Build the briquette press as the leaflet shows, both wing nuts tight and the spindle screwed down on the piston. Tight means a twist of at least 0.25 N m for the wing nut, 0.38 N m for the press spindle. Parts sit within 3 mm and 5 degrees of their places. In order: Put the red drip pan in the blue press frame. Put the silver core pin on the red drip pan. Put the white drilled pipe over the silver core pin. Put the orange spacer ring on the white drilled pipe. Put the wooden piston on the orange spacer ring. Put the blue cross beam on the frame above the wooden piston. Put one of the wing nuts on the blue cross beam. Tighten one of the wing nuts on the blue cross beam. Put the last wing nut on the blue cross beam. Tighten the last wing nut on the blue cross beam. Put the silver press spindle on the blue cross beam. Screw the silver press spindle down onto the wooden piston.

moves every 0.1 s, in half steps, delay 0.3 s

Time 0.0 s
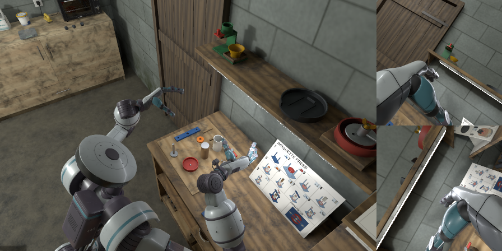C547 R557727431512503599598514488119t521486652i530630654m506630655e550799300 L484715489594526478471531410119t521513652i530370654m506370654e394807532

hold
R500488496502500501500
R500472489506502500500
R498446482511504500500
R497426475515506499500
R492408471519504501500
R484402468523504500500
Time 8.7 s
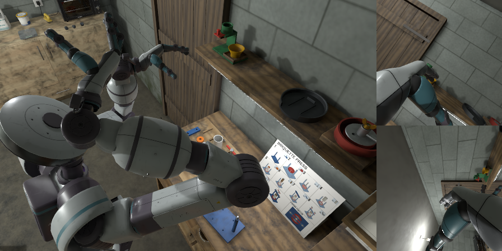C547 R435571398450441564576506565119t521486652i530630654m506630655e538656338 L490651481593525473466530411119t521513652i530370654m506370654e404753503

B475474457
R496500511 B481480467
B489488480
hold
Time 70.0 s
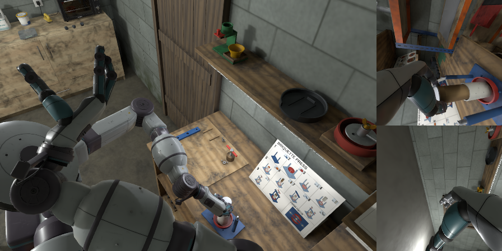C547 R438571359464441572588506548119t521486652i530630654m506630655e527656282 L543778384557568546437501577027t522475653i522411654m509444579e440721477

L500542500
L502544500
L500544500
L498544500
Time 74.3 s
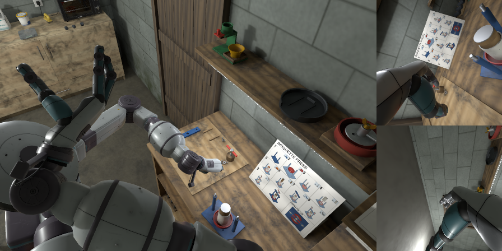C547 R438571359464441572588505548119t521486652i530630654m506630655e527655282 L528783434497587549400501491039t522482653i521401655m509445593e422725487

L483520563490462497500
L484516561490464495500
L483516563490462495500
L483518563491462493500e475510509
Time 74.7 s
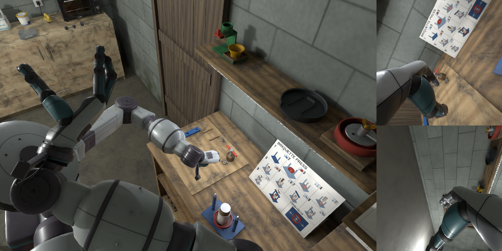C547 R438571359464441572588506548119t521486652i530630654m506630655e527656282 L524788448485592537408500462039t522482653i521401655m509445593e417728489

L485516563491462493500e477506508
L483518563491464493500e475508507
L483516563493462493500e475512507
L482518560493462491500e475512505
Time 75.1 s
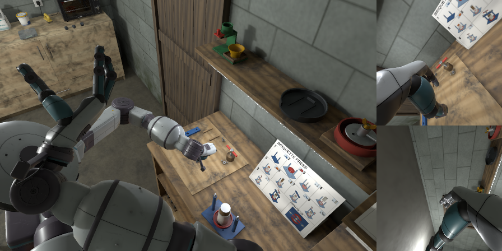C547 R438571359464441572588506548119t521486652i530630654m506630655e527656282 L520791460481595526421501439039t522482653i521401655m509445593e412731491

L482520560493462491500e475512505
L481516562495464489500e473510505
L482520560495462489500e477512506
L482518560495462489500
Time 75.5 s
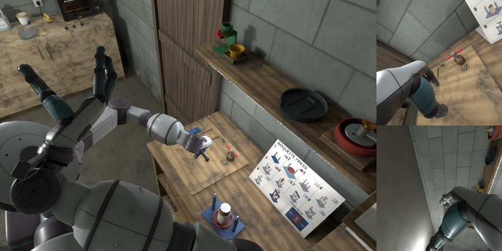C547 R438571359464441572588506548119t521486652i530630654m506630655e527656282 L517795472481597515440500420039t522482653i521401655m509445593e407733492

L481516562495462489500
L479518562497464490500
L480520560497464488500
L482518558499462488500
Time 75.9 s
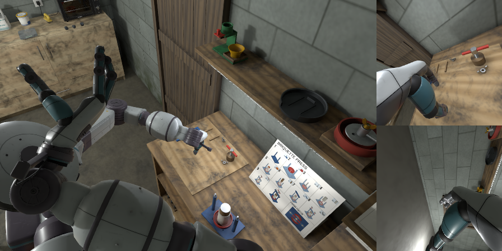C547 R438571359464441572588506548119t521486652i530630654m506630655e527656282 L513799484485599506463500407039t522482653i521401655m509445593e402736493

L482518560499462488500e486506501
L482518560499462488500
L480516560501462488500
L480520558501462488500
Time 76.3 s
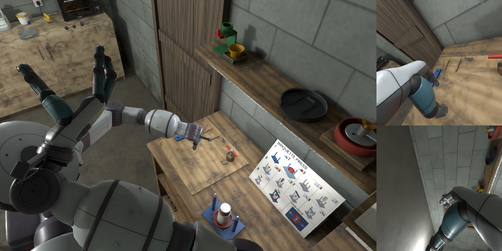C547 R438571359464441572588506548119t521486652i530630654m506630655e527656282 L510802495492600501485500401039t522482653i521401655m509445593e398738493

L480520558503464488500
L482518560503462488500
L480520560503462490500e496506500
L479520568505462488500e496504500
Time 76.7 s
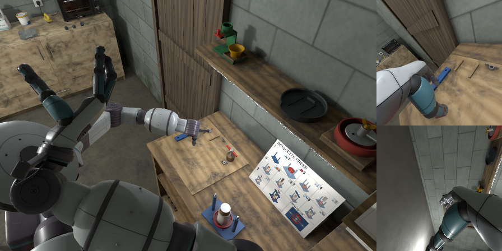C547 R438571359464441572588506548119t521486652i530630654m506630655e527656282 L506806508501600500515500401039t522482653i521401655m509445593e395740493

L476524578505464488500e494506499
L473532586505470490500e492510497
L473536584505480494500e492508499
L480540560504488496500
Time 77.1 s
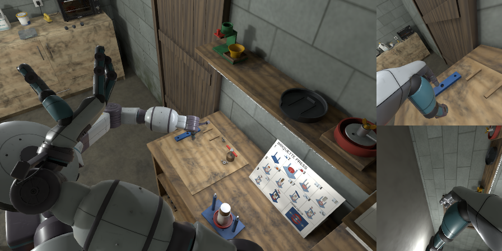C547 R438571359464441572588506548119t521486652i530630654m506630655e527656282 L502810521509600504540500408039t522482653i521401655m509445593e394742493

L490536533
L499526510
L500512500
hold
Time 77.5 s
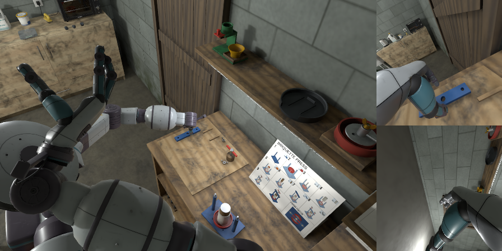C547 R438571359464441572588506548119t521486652i530630654m506630655e527656282 L497817536512599507552500415039t522482653i521401655m509445593e392744493

hold
hold
hold
hold
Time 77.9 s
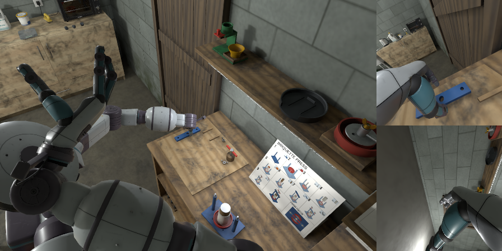C547 R438571359464441572588506548119t521486652i530630654m506630655e527656282 L497820536512599507552500414039t522482653i521401655m509445593e392745492

L499510494t500497500i500503500
L495520489t500495500i500505500
L495530489i500505500
L498528496t500499500i500501500
Lt500494499i501506499m500500498
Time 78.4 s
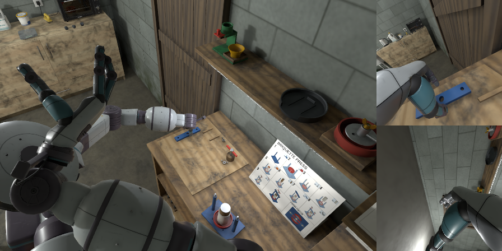C547 R438571359464441572588506548119t521486652i530630654m506630655e527656282 L497820536512599508552500414038t522482653i521402655m509445593e392746492

L500508500t499500500i500501500m500501500
Lt500498500i500502500
Lt501490499i501510499m500500498
Lt500501500i500500501m500499500
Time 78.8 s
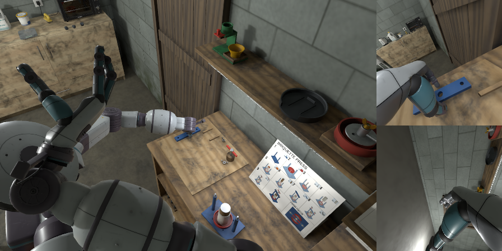C547 R438571359464441572588506548119t521486652i530630654m506630655e527656282 L496825535512599508552500414032t522478653i522406655m509445593e392748491

Lt500499500i500500501
L500504500t499499501i500501501
Lt500493500i501506500
Lt500490500i501507500
